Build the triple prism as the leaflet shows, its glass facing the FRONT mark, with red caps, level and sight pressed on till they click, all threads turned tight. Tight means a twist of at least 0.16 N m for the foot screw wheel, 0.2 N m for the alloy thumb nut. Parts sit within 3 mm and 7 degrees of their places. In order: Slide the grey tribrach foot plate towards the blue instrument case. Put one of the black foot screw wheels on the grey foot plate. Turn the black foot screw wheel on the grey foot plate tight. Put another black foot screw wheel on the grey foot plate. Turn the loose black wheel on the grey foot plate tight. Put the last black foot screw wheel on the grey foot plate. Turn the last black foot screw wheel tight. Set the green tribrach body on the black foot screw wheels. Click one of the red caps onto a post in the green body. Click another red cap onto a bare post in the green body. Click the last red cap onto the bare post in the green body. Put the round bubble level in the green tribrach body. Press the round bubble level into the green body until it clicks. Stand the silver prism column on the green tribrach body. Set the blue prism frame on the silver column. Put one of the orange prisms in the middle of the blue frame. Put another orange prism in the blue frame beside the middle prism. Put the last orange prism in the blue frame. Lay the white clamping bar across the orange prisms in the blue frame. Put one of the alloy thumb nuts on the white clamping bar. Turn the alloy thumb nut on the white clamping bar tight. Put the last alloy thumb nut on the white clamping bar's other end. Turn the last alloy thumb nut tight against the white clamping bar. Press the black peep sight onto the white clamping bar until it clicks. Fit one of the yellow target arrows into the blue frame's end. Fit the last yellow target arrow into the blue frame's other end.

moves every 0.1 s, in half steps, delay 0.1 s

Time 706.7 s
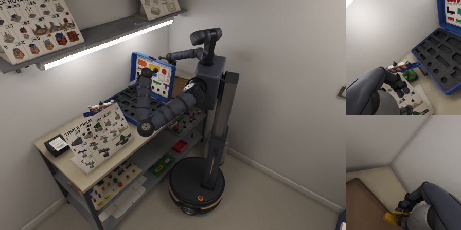C540 R505764759506599509520490597000t515539624i524553625m506554625r490540559l479539554e565694694 L452701544500600500577499437021t515471625i524435625m507435625r490459566l479461560e472698462

R428396452508498502500
R430396448511492501500r500501499l500501499e477474502
R432394447513488502500e477474502
R437394447516486503500e484474501
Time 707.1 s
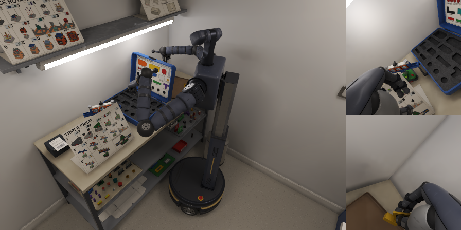C540 R488739748505598517516482597000t515539624i524553625m506554625r490541557l478541552e560687695 L452701544500600500577499437021t515471625i524435625m507435625r490459566l479461560e472698462

R440396444520484505500r499501499l500501499e484474501
R445396440524478505500
R448396437526474506500
R451398432527470509500r500501499
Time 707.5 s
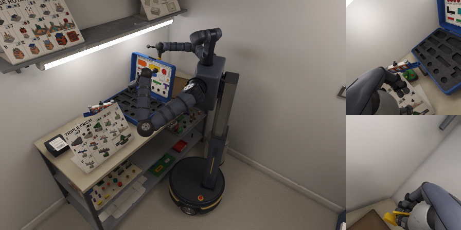C540 R477719737498595532504468595000t515539624i524553625m506554625r490542556l478542551e558683695 L451701544501600500577499437021t515471625i524435625m507435625r490459566l479461560e472698462

R453400426528464511500
R458406417530458512500
R459414409529452514500e518482504
R462426399529446514500e522484504
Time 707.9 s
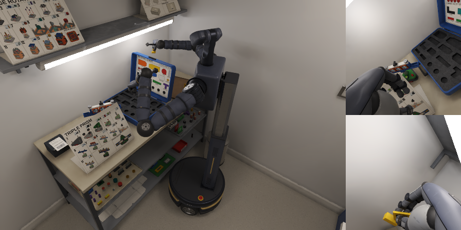C540 R466697721479585548482448584000t515539624i524553625m506554625r490543556l478542551e559680695 L451701544501600500577499437021t515471625i524435625m507435625r490459566l479461560e472698462

R463436393525440512500e529488505
R461452388522432509500e531492504
R458466389518428504500
R453484400514426498500
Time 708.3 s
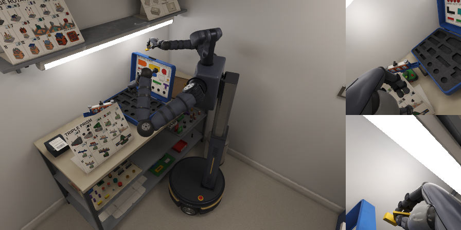C540 R455683695448573544450432553000t515539624i524553625m506554625r490543556l478542551e565677696 L452701544501600500577499437021t515471625i524435625m507435625r490459566l479461560e472698462

R447498412511424496500
R447510435504428495500
R453518459499434497500
R466522483496448500500
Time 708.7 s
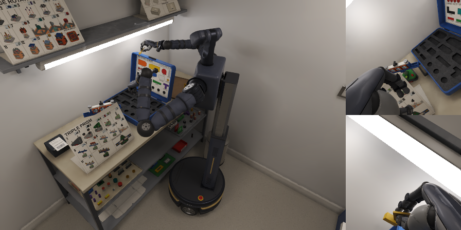C540 R444684679434573517429432517000t515539624i524553625m506554625r490543556l478542551e568677697 L451701544500600500577499437021t515471625i524435625m507435625r490459566l479461560e472698462

R479524501492462503500
R492516507495478502500
hold
hold
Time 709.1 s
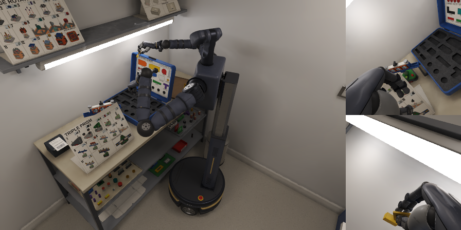C540 R441688678431573503428431506000t515539624i524553625m506554625r490543556l478542551e569677697 L452701544500600500577499437021t515471625i524435625m507435625r490459566l479461560e472698462

hold
hold
R499502502
hold
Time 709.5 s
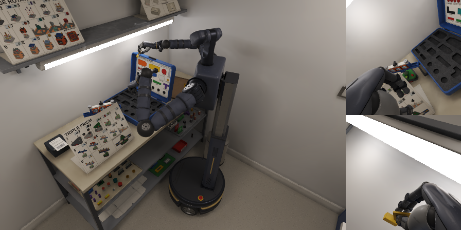C540 R441688678431573503428431506000t515539624i524553625m506554625r490543556l478542551e569677697 L451701544500600500577499437021t515471625i524435625m507435625r490459566l479461560e472698462

R499502502
hold
hold
hold
B500500503
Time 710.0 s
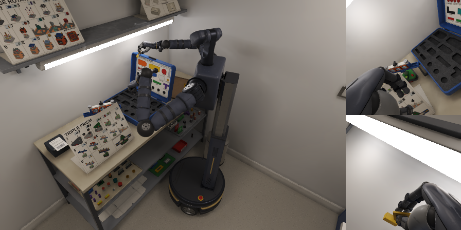C540 R441688679431573503428431506000t515539624i524553625m506554625r490543556l478542551e569677697 L452701544500600500577499437021t515471625i524435625m507435625r490459566l479461560e472698462

B500500513
B500500528
R497498496 L500500496 B500500543
R497498494 B500500555
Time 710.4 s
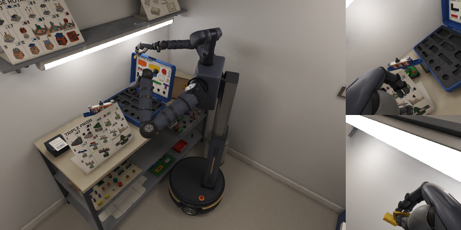C540 R433688669431573497427431501000t515539624i524553625m506554625r490543556l478542551e559677696 L453701535500600499582499443021t515471625i524435625m507435625r490459566l479461560e479698455

R498498492 B500500565
B500500571
L501500498 B500500574
R500500500 B500500573
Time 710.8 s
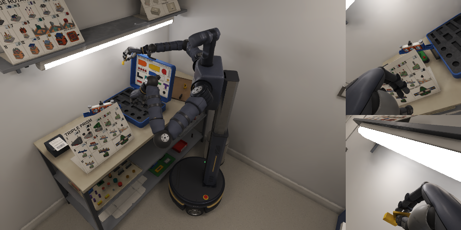C540 R412688638433573484429431486000t515539624i524553625m506554625r490543556l478542551e530677691 L459701511501600500592499460021t515471625i524435625m507435625r490459566l479461560e502698438

B500500569
B500500563
R501498501 B500500554
B500500542
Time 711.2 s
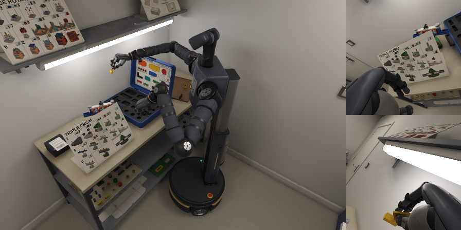C540 R400688609437573473432431474000t515539624i524553625m506554625r490543556l478542551e510677683 L469701492501600500597499477021t515471625i524435625m507435625r490459566l479461560e521698429

R502498506498500501500 B500500528
L501498504 B500500513
R500500507 L499498506
hold
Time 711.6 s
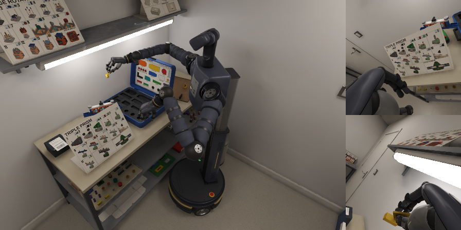C540 R397688597439572468434431470000t515539624i524553625m506554625r490543556l478542551e499677677 L474701485500600500599500484021t515471625i524435625m507435625r490459566l479461560e532698425

hold
R502500499
hold
hold
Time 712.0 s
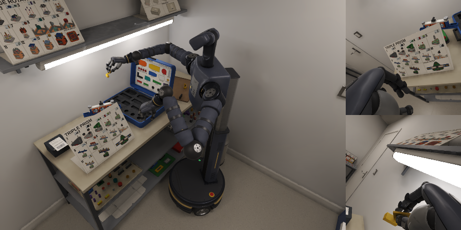C540 R397688598439572468434431470000t515539624i524553625m506554625r490543556l478542551e499677677 L473701486501600500599499484021t515471625i524435625m507435625r490459566l479461560e532698425

hold
hold
R498518497499498488500
R494538492500496478500
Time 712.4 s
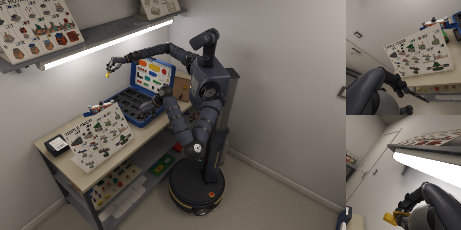C540 R397688598439573468434431470000t515539624i524553625m506554625r490543556l478542551e499677677 L473701486501600500599499484021t515471625i524435625m507435625r490459566l479461560e532698425

R493556486500496468500
R491564484501496463500
R493558486500500464500
R493548490499504467500
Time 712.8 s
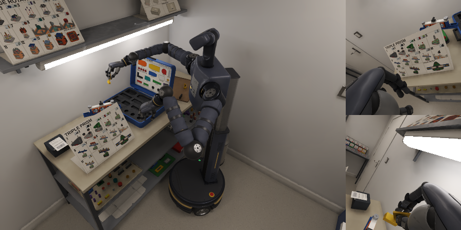C540 R396702594462586466418451468000t515539624i524553625m506554625r490543556l478542551e493675673 L473701486501600500599499484021t515471625i524435625m507435625r490459566l479461560e532698425

R494546495501508463500
R493544497501512458500
R498540497501516456500e467488469 Le500498500
R501536497500518454500e465488466
